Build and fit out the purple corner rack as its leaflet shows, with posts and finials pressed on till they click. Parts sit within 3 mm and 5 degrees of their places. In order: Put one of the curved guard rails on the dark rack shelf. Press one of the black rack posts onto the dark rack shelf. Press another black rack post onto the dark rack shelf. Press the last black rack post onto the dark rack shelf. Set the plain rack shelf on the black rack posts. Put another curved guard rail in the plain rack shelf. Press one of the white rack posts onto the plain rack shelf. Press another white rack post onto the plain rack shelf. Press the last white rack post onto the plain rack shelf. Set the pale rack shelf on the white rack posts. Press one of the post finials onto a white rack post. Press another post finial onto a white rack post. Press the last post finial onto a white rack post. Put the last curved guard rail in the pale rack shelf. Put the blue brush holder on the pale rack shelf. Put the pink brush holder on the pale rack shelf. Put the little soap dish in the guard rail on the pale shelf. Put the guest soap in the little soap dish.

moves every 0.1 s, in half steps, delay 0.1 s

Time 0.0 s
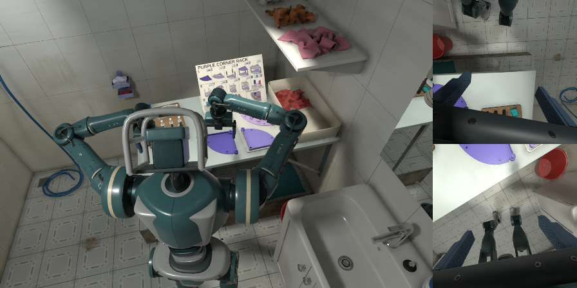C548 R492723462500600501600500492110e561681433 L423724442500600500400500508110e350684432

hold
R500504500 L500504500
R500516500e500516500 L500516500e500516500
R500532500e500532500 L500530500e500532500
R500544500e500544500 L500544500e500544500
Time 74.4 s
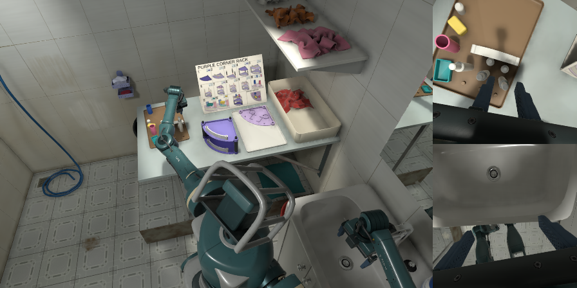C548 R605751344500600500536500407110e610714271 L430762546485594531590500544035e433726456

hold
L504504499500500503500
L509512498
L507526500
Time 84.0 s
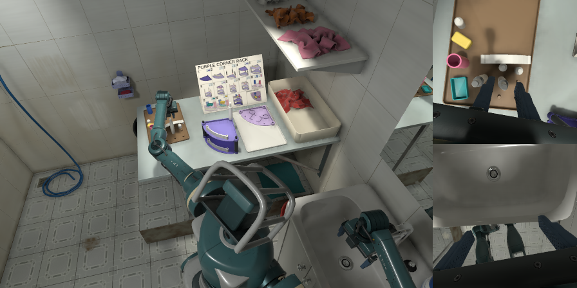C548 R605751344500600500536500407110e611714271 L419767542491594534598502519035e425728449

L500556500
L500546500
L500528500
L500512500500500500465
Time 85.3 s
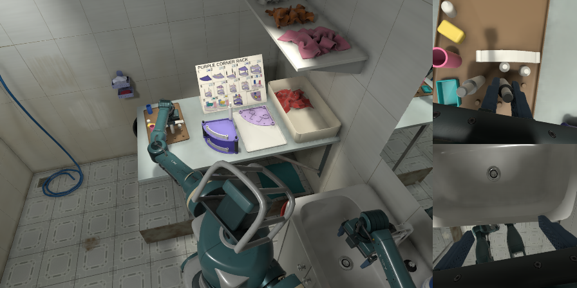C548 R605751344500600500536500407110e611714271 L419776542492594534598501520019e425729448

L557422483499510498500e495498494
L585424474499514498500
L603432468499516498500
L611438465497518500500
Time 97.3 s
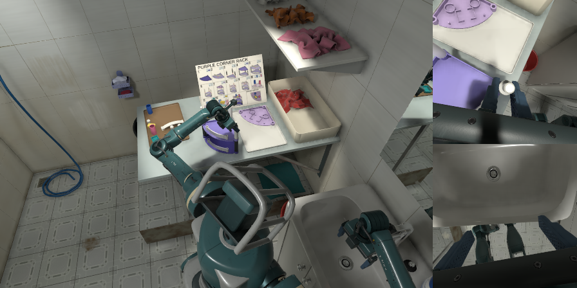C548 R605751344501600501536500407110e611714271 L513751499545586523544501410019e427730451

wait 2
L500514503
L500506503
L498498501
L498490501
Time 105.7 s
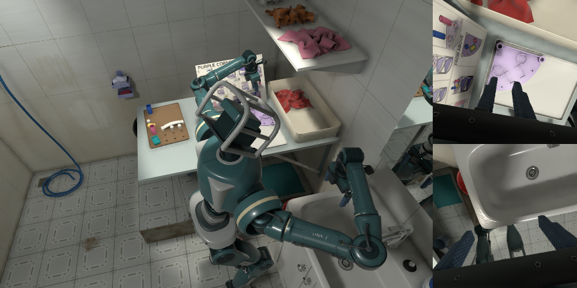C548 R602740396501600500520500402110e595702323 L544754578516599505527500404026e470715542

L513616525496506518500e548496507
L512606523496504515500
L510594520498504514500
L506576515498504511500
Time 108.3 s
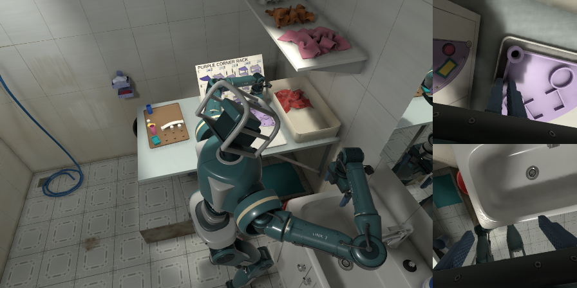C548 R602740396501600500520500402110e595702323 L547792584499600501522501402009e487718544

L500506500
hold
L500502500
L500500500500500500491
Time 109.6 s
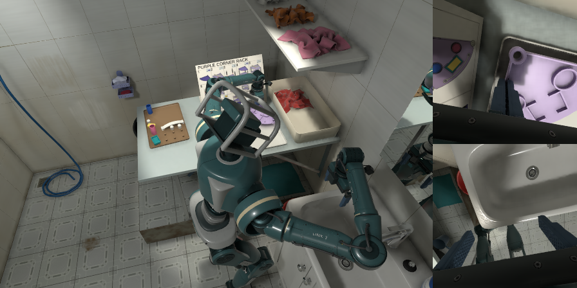C548 R602740396501600500520500402110e595702323 L547783584499600501521501402002e485716544

L500398500498500501500
L500404500
L502414499
L499434498
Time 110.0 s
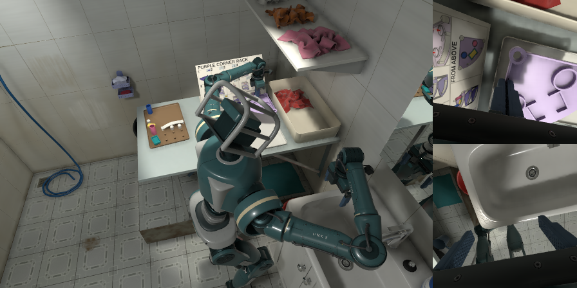C548 R602740396501600500520500402110e595702323 L548763584499600501522501402002e485712544

L500452500500502500500e506478498
L500474500e504484499
hold
L500500500
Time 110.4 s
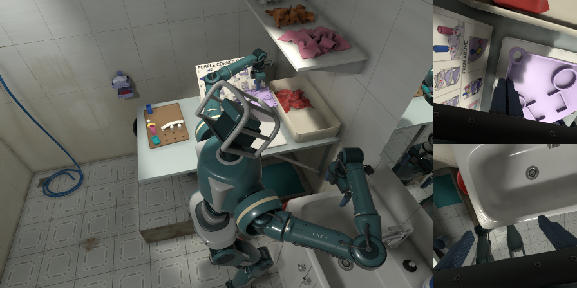C548 R602740396501600500520500402110e595702323 L547754584499600501521501402002e486709543

hold
B499500501
B492501509
B479502523
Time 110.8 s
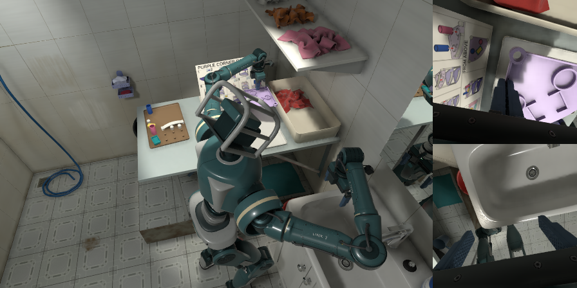C548 R602740397500600500520500402110e595702323 L547754584499600501521501402002e485709543

B464503539
B452503551
B444504559
B440504563
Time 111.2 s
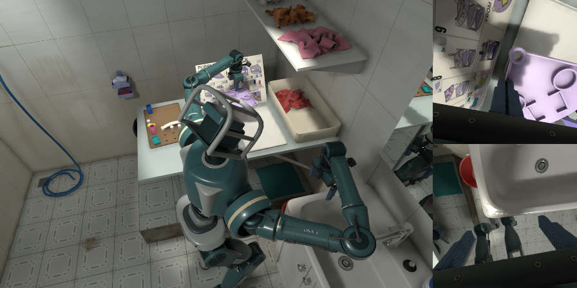C548 R585740406500600500534500406110e588702332 L502754584499600501535501406002e447709534

B441504563
B448503555
B458502545
B472502531
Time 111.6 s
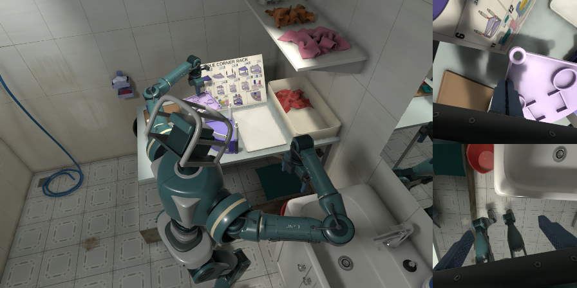C548 R562740413501600500549500413110e578702341 L451754574499600501550501414002e405709516

B487501515
hold
hold
hold
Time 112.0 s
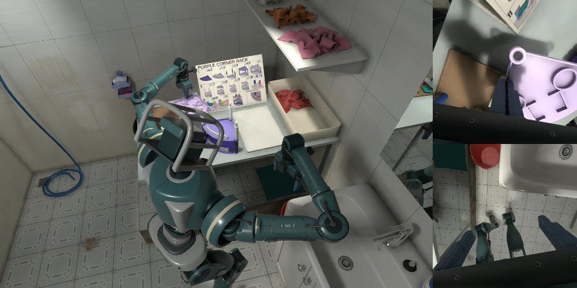C548 R559740414500600500552500414110e576702342 L444754573499600500552501415002e399709513

hold
hold
hold
hold
L507478492500502500500
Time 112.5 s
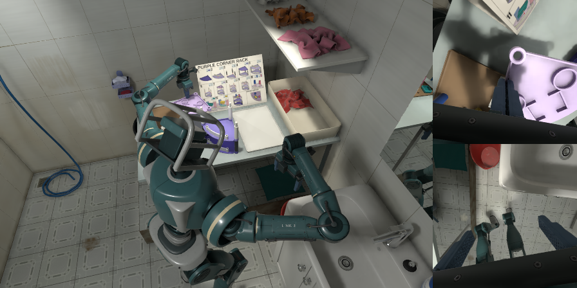C548 R559740414500600500552500414110e576702342 L444754573499600500553501415002e399709513

L515452487500504500500
L525420479500506500500
L534404472499508498500
L554414455499512498500
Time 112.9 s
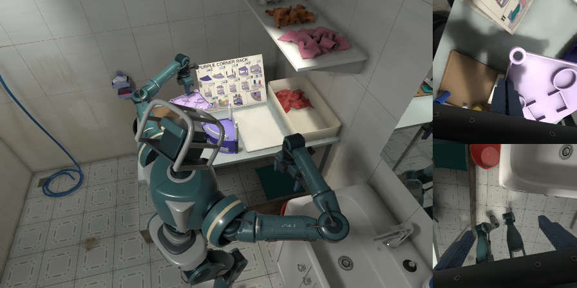C548 R559740414500600500552500414110e576702342 L448742569499600501550501413002e402705513

L574438438498516501500
L588466428498520501500
L598488420499524498500e532484506
L597504419499524498500e534486505
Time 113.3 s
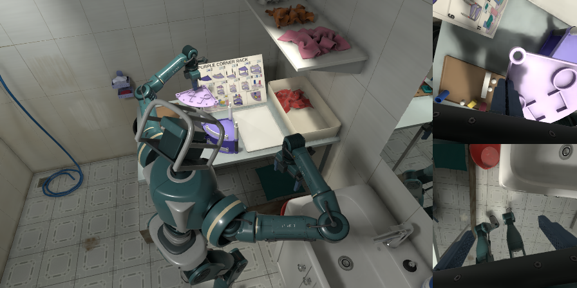C548 R559740414500600500552500414110e576702342 L461731558499600501540501408002e407701514

L597506419499522498500e542486506
L593508424497520500500e546488506
L585508433497520500500
L564508448499516498500
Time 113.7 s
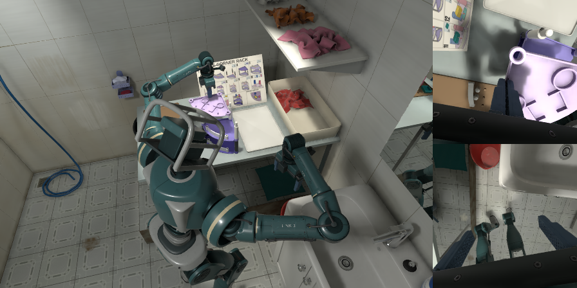C548 R559740414500600500552500414110e576702342 L484732539499600500523500403002e418698515

L543506464499512498500
L525504479
L513500491
hold
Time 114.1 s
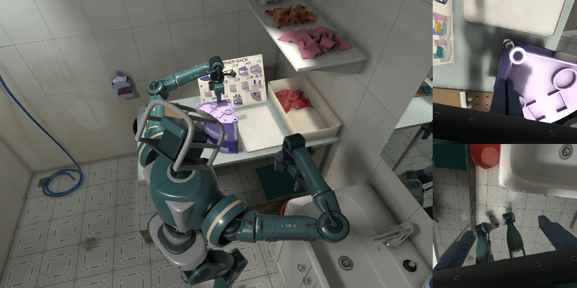C548 R559740414500600500552500414110e576702342 L492733533500600500516500401002e422697515

hold
hold
L499504516
L500510527501500502500
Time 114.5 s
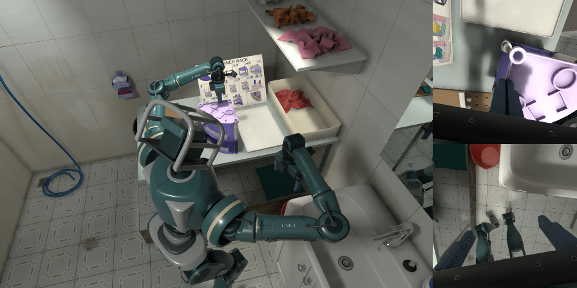C548 R559740414500600500552500414110e576702342 L492733534500600500516500401002e422697516

L501512522
L500510507
L500508500502500499500
L500508500
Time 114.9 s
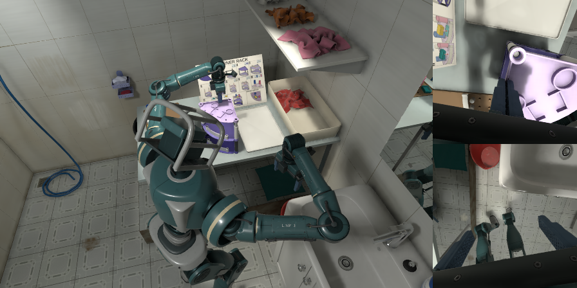C548 R559740414500600500552500414110e576702342 L493736536500600501516501401002e423698516

L500512500
L500516500
L500522500
L500526500
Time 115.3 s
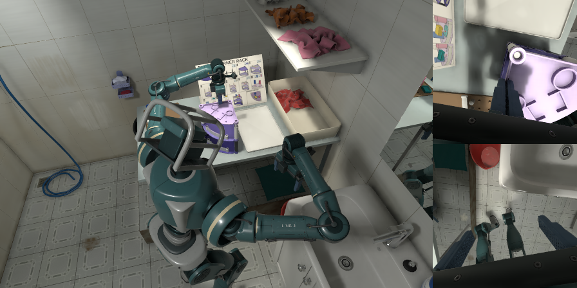C548 R559740414500600500552500414110e576702342 L493739536500600501516501401002e422700516

L500522500
L500514500
L500510500
L500508500
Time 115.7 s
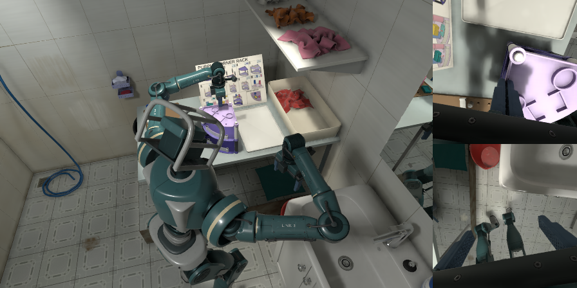C548 R559740414500600500552500414110e576702342 L493743536500600501516501401002e421701516

hold
hold
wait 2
L500500500500500500512
hold
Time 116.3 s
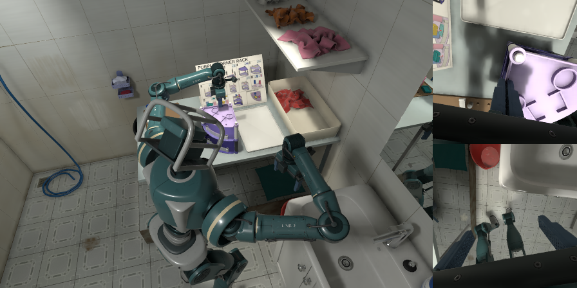C548 R559740414500600500552500414110e576702342 L493743536500600501516501401002e421701516

hold
hold
L497490500500498500500
L493474500500494500500
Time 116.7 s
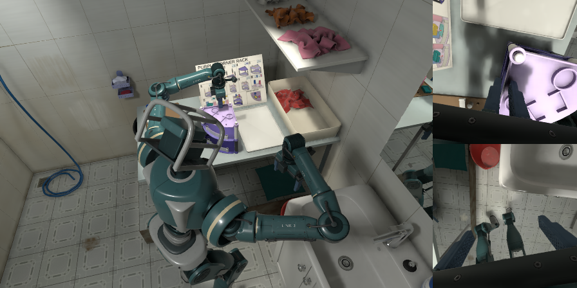C548 R559740414500600500552500414110e576702342 L493743536500600501516501401014e421701516

L478464504500484500500
L456466510500470500500
L436472515500456500500
L426478517500448500500
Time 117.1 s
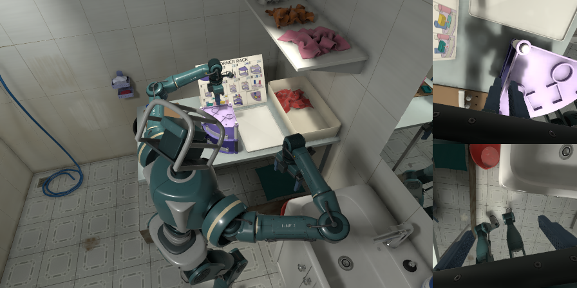C548 R559740414500600500552500414110e576702342 L486736538500600501532501405014e415700515

L421482518498444501523
L420486519497444500500
L421498518500444500500
L421514518500444500500
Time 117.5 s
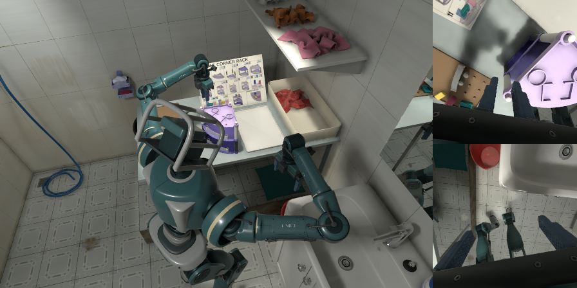C548 R559740414500600500552500414110e576702342 L469733542500600500567500426034e402703513

L427536516498448501500
L435562516498454501500
L439580515498458501500
L442588513500460500500
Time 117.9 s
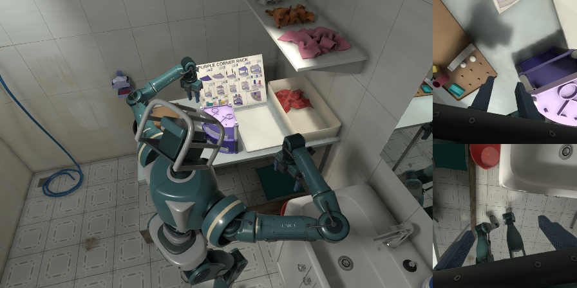C548 R559740414500600500552500414110e576702342 L454742545500600500590500455037e390710509

L443588514500460500500
L445588513500460500500
L445588513500460500500
L443590514500460500500
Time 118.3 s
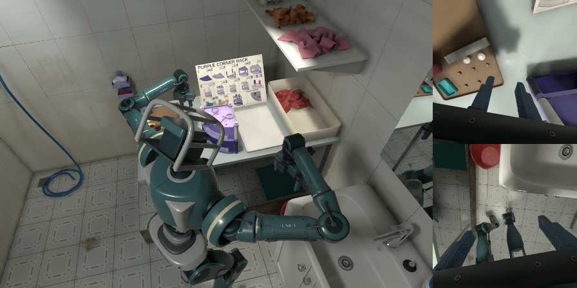C548 R559740414500600500552500414110e576702342 L442761548500600500599500484037e381716504

L446586515500462500500
L449580512500464500500
L460564510500470500500
L468550507500478500500
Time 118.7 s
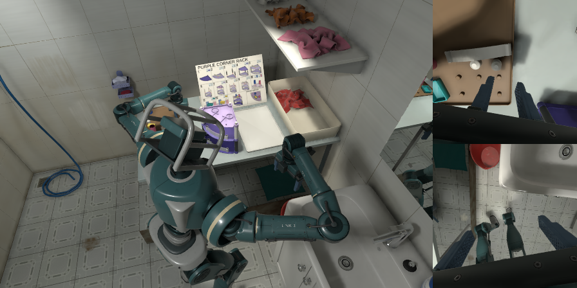C548 R559740414500600500552500414110e576702342 L432777550500600500600500508037e376718500

L481532504500486500500e494508492
L491514502e498506494
Le500504497
hold
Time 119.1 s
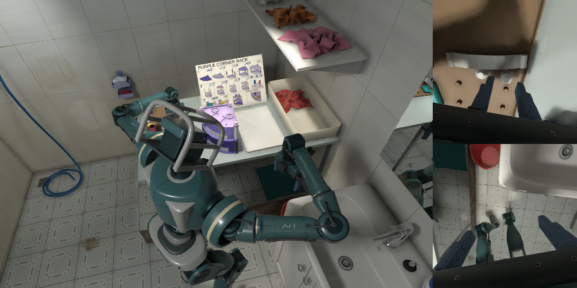C548 R559740414500600500552500414110e576702342 L427785551500600500598500520037e375720499

L500500500
hold
L501508502
L502524503503500500500
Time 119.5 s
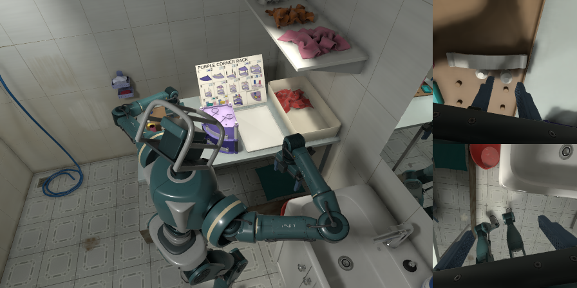C548 R559740414500600500552500414110e576702342 L427785551500600500598500520037e375720499

L502534503
L501534502
L501528502
L500518500
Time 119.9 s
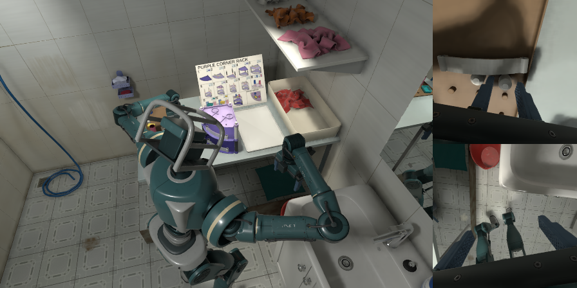C548 R559740414500600500552500414110e576702342 L428791552500600501598500520037e376720500

L500508500500500500463
hold
hold
hold
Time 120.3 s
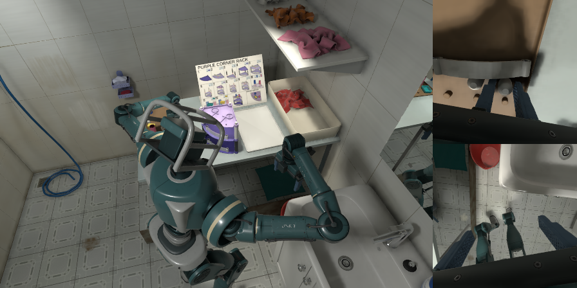C548 R559740414500600500552500414110e576702342 L428793552500600501598500520023e376720500

hold
hold
L502486499
L502466499
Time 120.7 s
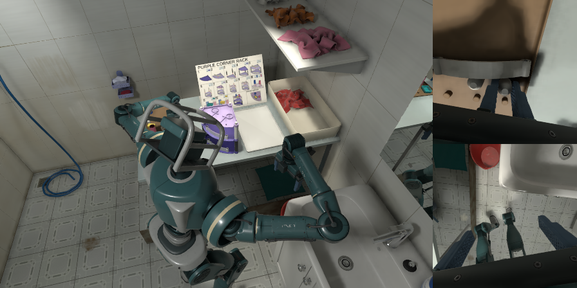C548 R559740414500600500552500414110e576702342 L428792552500600501598500520022e376720500

L512442496500498500500
L528424494499494498500
L550410490499490498500
L567406486498488501500
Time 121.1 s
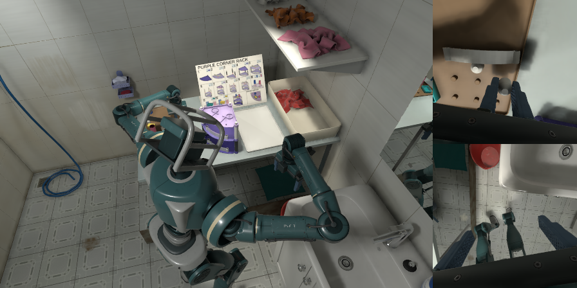C548 R559740414500600500552500414110e576702342 L434777551501600501597499524022e377719501

L576406481498488501500
Re500500500 L580404481498486501500e549468533
L580404483498484501500e557456533
L578404485500486500500e560456530
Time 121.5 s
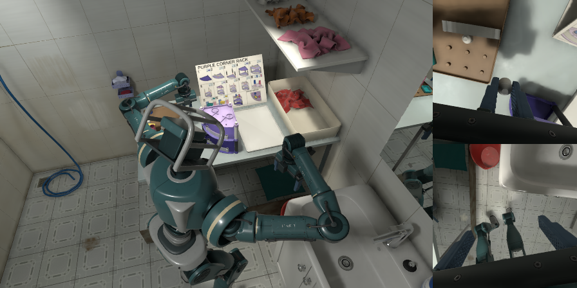C548 R559740414500600500552500414110e576702342 L448759547500600501595500533022e384715506

L579406482500486500500
L580406481500486500500
L587418480499484498500
L599442479499480498500
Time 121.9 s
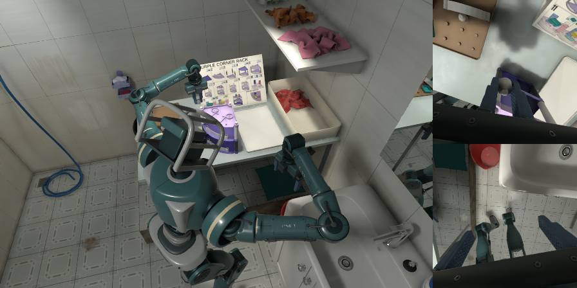C548 R559740414500600500552500414110e576703343 L468737543500600501590500544022e402703513

L611468478498478501500
L617488476500478500500
L615498475500480500500
L607504476500480500500e589476496
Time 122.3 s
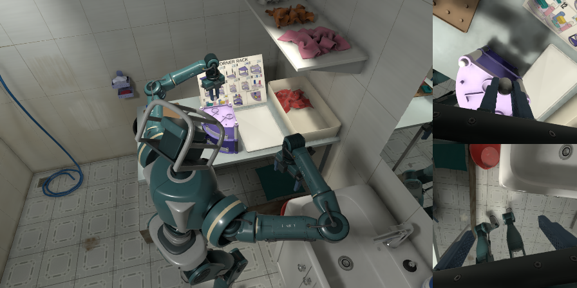C548 R559740414500600500552500414110e576702343 L492733538499600500581501558022e423696515

L589504482500482500500
L563504488500488497500
L538504492500492497500
L519502496
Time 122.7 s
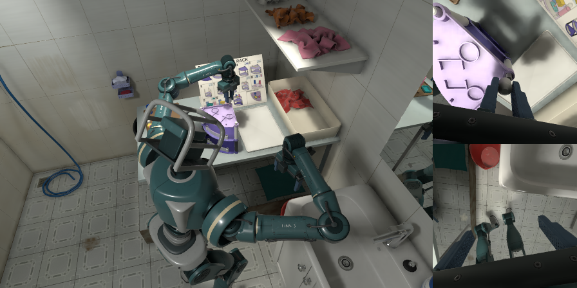C548 R559740414500600500552500414110e576702342 L506734535500600500576500565022e435694514

L509500498
hold
hold
hold
L492506509501500502500
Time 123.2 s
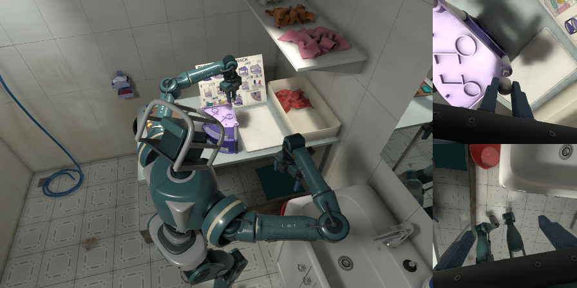C548 R559740414500600500552500414110e576702342 L508734535500600500575500566022e437694514

L487512517502500503500
L489514513
L496512505
L498510501
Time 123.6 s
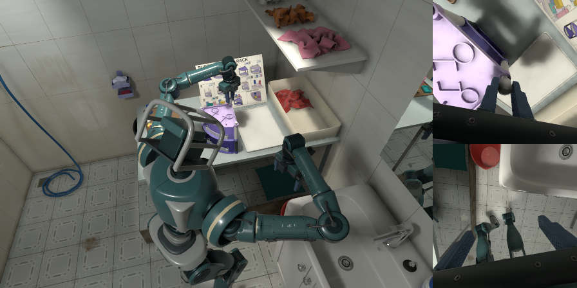C548 R559740414500600500552500414110e576702342 L506736537499600501575500566022e436695514

L500510500
L500514500
L500520500
L500522500
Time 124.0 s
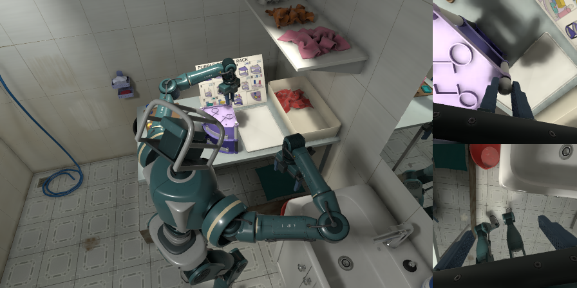C548 R559740414500600500552500414110e576702342 L506739537499600501575500566022e435696515

L500520500
L498524501
L500530503
L500530503
